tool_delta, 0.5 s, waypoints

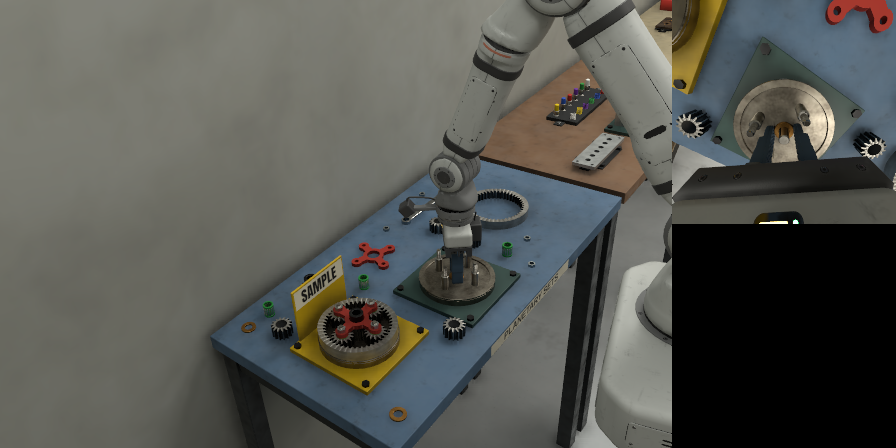R 148 778 1001, 1 100 0, 5 0 100, 27. Base. Camera 814, -6 54 84, 99 11 0

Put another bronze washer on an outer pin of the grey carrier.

R500499473500500500506 B500500500
